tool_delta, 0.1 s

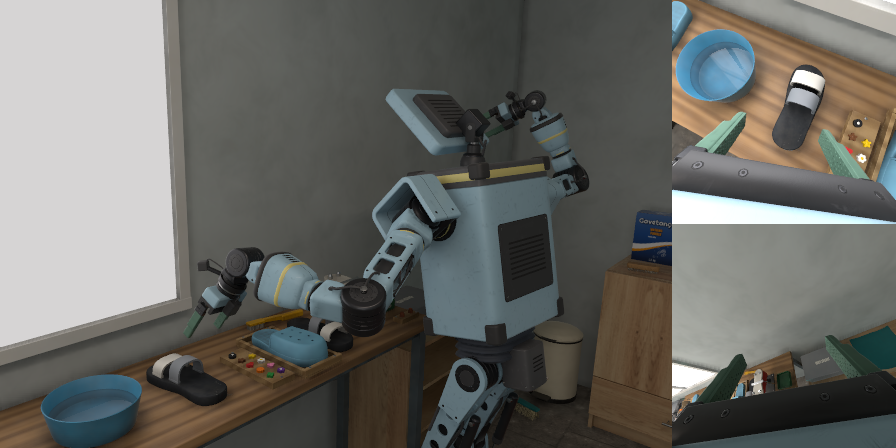R 542 98 2113, -76 49 42, 62 38 68, 110. L -316 550 1298, -52 84 13, 45 15 88, 101. Base. Camera 1544, 0 22 98, 100 -1 0

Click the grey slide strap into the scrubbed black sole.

R500500501 L496489474508482500500 B500500500
